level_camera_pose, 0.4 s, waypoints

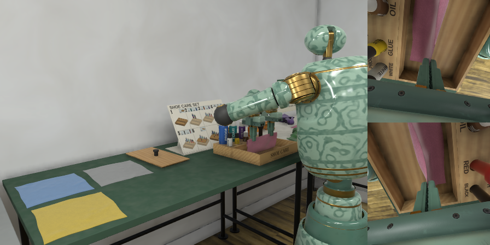R 467 363 1582, 0 100 0, -64 0 77, 2. L 346 363 1478, 0 100 0, 64 0 -77, 2. Base. Camera 466, -1 18 98, 100 3 0
R617591645500600500436500577002 L587591619500600500564500423002 B500500500

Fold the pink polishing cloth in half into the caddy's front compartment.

R620595642499600499437500578000 L590595616499600500563501422000
